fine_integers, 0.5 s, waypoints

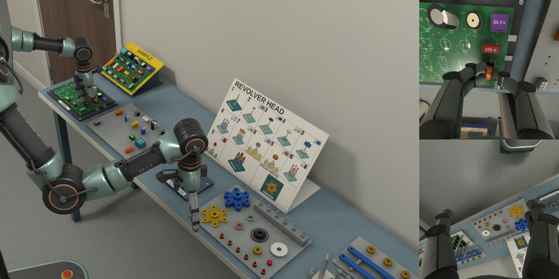R 509 -357 244, 0 0 -100, 0 100 0, 126, tips 0 -75 146, 12 74 147, -12 74 147. L 330 474 36, -2 2 -100, 43 -90 -3, 7, tips 0 12 145, 12 -12 147, -12 -13 146. Base. Camera 229 -1244 1245, 27 72 -64, 95 -30 6
50892,-35735,24360,5,-31398,-8,12610,0,-7489,14558,1152,7363,14674,-1151,7363,14674,33024,47448,3628,-30393,-6893,157,731,0,1212,14530,1152,-1202,14671,-1152,-1256,14637,0,0,0

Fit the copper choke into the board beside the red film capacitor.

50897,-35788,24339,9,-31404,-7,12610,0,-7487,14560,1151,7360,14675,-1152,7360,14675,33104,47480,2635,-30383,-6952,165,0,0,341,14156,1151,-575,14426,-1151,-627,14393,-11,-12,-6
